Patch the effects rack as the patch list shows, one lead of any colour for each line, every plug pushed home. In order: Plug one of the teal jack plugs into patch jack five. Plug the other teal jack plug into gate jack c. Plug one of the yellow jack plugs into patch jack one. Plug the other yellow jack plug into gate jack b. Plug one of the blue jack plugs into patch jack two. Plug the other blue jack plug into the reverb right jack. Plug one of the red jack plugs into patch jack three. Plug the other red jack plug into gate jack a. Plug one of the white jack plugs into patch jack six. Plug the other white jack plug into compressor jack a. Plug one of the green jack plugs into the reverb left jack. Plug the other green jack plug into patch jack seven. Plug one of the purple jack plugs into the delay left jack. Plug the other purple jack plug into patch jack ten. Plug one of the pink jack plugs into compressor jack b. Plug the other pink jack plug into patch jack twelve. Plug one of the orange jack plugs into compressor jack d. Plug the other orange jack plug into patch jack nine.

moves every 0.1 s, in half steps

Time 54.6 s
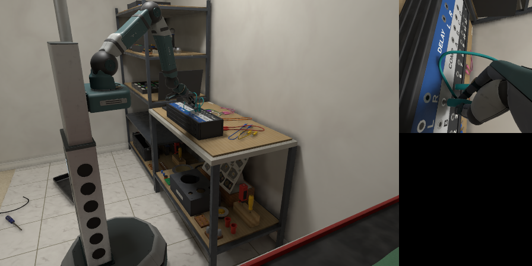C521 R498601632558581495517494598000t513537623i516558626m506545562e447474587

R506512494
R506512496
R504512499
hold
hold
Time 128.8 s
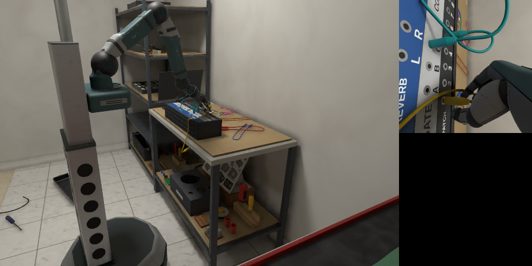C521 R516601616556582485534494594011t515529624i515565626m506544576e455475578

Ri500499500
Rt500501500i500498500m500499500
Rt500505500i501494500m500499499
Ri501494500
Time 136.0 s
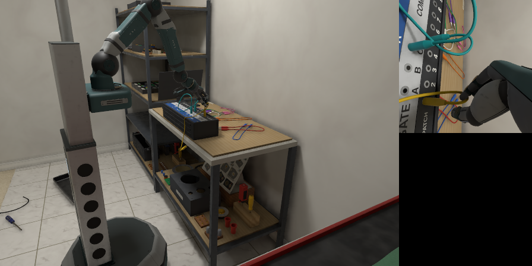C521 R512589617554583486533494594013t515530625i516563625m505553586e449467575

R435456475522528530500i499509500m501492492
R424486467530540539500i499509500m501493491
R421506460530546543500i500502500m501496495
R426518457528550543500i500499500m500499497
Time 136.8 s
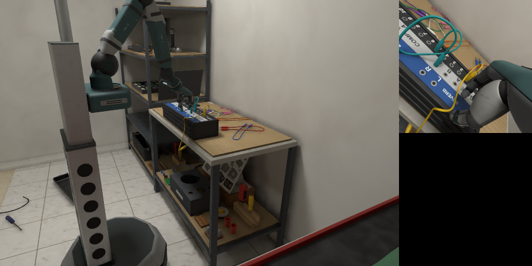C521 R483595601497600505587500549017t515525625i515569626m506544575e440458568

R459550451519558538500
R463554452519560533500
R466558455520562530500
R473566460521562526500
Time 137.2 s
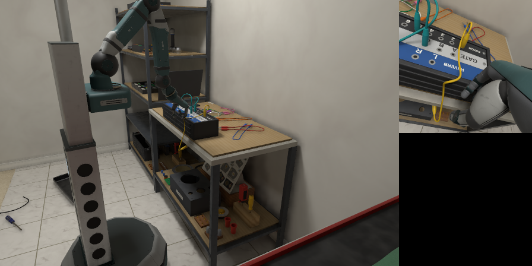C521 R475606593481595525598518509016t515525625i515568626m506544575e448463569

R478574464524564523500
R486584470526564517500
R494594479530562510500
R502604486534562505500
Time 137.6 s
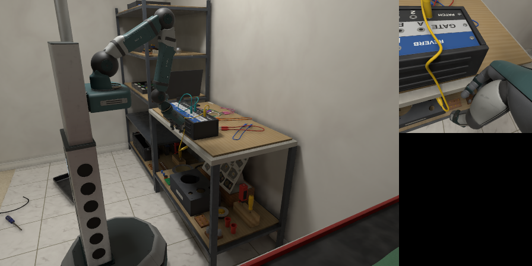C521 R473624589487585551591530472016t515525625i515568626m506544575e463481574

R506610489537562503500
R507610490539560502500
R507608490542558501500
R509586486545554496500
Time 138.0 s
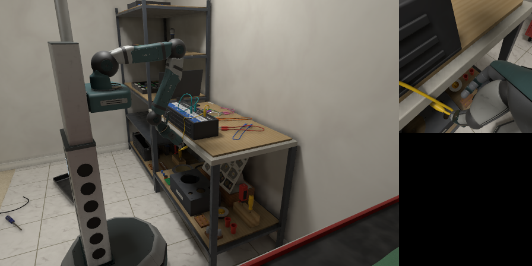C521 R475646589512567573573544448016t515525625i515568626m506544575e475514579

R511560478548550488500
R515534473550546482500
R516516471551542479500
R511506478537530483500
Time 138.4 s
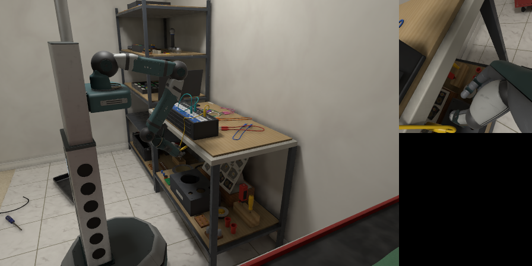C521 R479651584543536583562555444016t515525625i515568626m506544575e477540576

R506502487518514491500
hold
hold
R491502516503496503500
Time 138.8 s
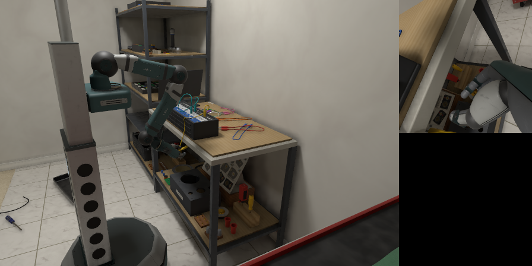C521 R479651584546531583561556445016t515525625i515568626m506544575e477544575

R480504529504492506500
R476500536504490506500
R478494535503490505500
R489494534501490503500
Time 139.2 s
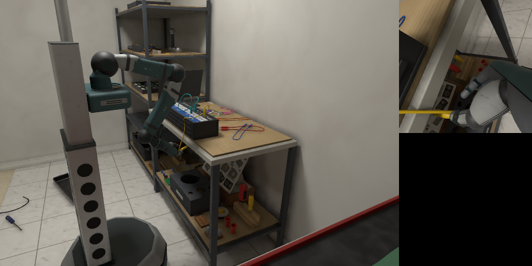C521 R475651590540531586562560450016t515525625i515568626m506544575e474544582

R499500535500490500500t500503499i500498499
R511510537500492500500t500502500i500498500
R518516535500494500500
R522520530500496500500
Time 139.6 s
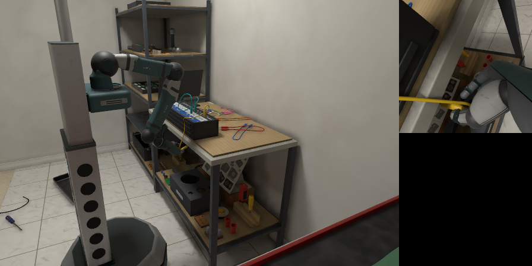C521 R477652598535530589565560454014t515527625i515567626m506544574e471542586

R521518528500496500500
R513512517
R506504506
hold
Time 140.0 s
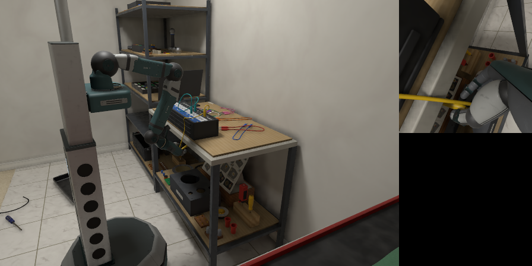C521 R479655601534530589566560455013t515527625i515567626m506544574e471543587

hold
hold
R500500500
hold
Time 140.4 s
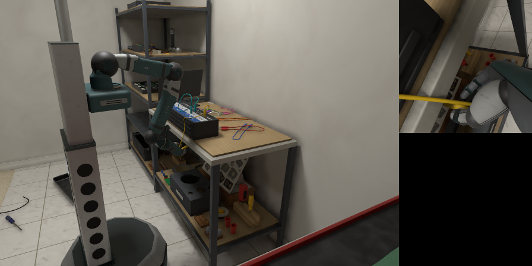C521 R479655601534531589566560455013t515527625i515567626m506544574e471543587

hold
hold
R502502507500498500500t500501500i500499500
R503502516
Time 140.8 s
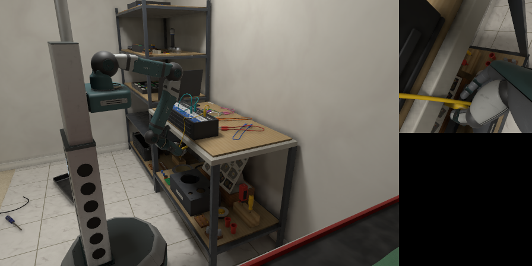C521 R480655601533531589566560455013t515527625i515566626m506544574e470543588

R504502514500498500500
hold
hold
hold
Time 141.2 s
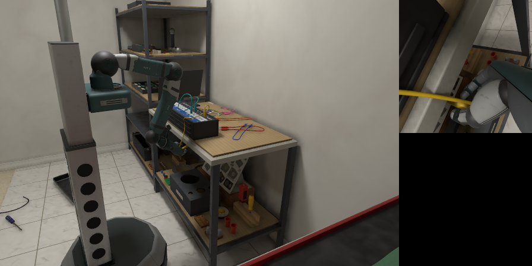C521 R480655603532530590566560456012t515527625i515566626m506544574e470542588

Rt500504500i500497500
Rt500506500i500494500
Rt499506500
Rt500506500i501494500
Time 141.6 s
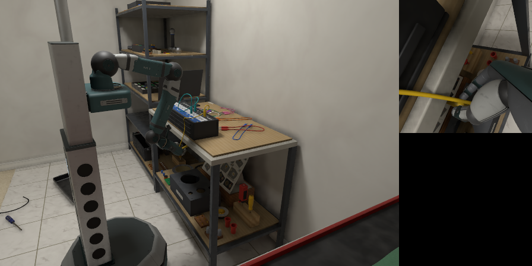C521 R480655603532530590566560456004t515533625i515561626m506544574e470542588

Rt500506500i501494500
Rt500506500i501494500
Rt501508498i501492498m500500499
Rt501517494i502483494m500500497
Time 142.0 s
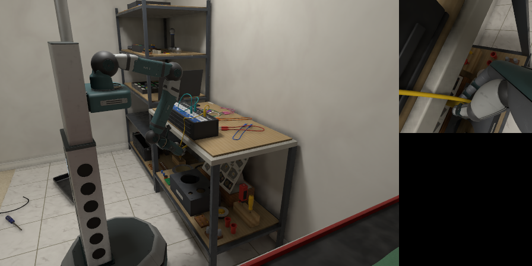C521 R480655603532530590566560456001t515535626i516558626m506544574e470542588

Rt502526490i504475490
Rt503526490i505475490m500500497
Rt503526490i505475489m500500497
Rm500500497
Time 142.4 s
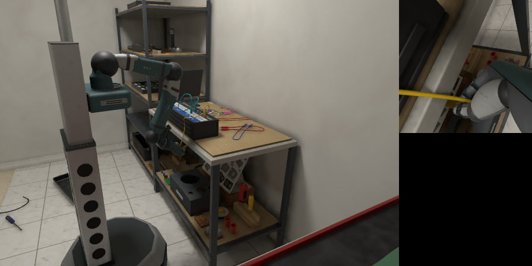C521 R480655603532530590566560456000t515536625i516556626m506544571e470542588

Rt503527489i505475488m500500497
hold
Rt503522491i504480491
Rt501509496i501494496m500499501
